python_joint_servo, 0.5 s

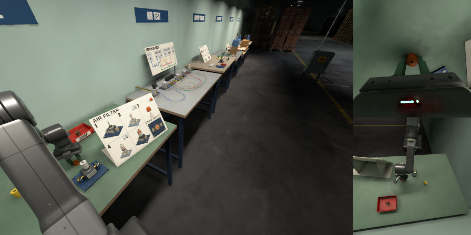R joints 1 54 72 0 54 -160, 640 -75 16, 0 0 -100, -36 -93 0, 32. Torso joints 479. Base. Camera -112 -68 677, 51 -63 -58, -77 -63 0
arm.servo_j([0.016, 0.942, 1.260, -0.005, 0.940, -2.785])
arm.gripper.move(0.032)
torso.move(0.479)
base.move(0.000, 0.000, 0.000)

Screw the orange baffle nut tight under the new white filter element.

arm.servo_j([0.021, 0.816, 1.275, -0.001, 1.047, -2.812])
arm.gripper.move(0.000)
